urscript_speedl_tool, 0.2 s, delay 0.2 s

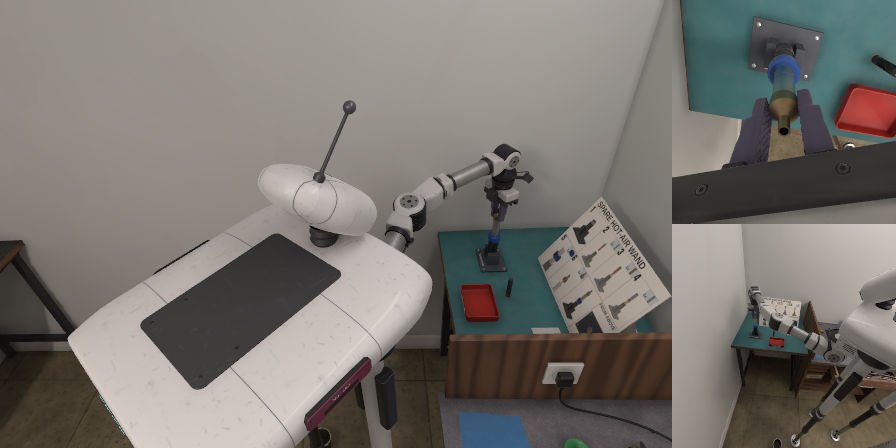R 442 945 1176, 0 100 0, 36 0 -93, 25. Base. Camera 1154, -7 62 78, 99 11 0

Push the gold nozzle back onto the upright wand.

speedl(in_tool([0.000, 0.000, 0.023, 0.00, 0.00, 0.00]), a=5)
rq_move(254)
set_base([0.000, 0.000, 0.00])
